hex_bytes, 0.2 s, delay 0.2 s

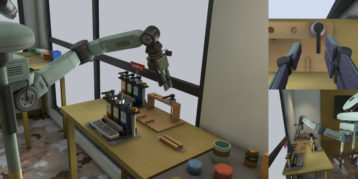R 148 356 1165, 32 92 23, 59 0 -81, 40. Camera 545, 1 32 95, 100 -2 0

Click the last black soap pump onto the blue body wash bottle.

83E81A88B800800800AB3
